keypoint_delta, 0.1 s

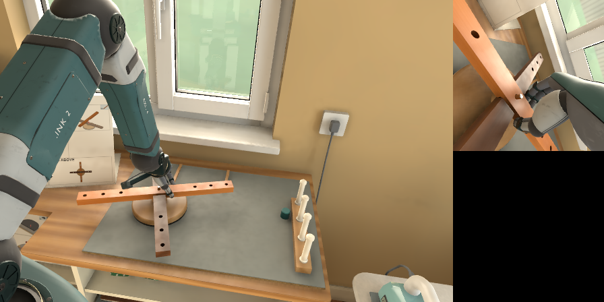R -129 628 748, 34 94 7, -22 0 97, 30, tips 17 24 124, 24 69 125, 7 69 125. Base. Camera 706, 4 54 84, 100 -7 0

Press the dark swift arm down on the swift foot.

R500503500497500514503500486t501507498i499496499m500496499 B500500500
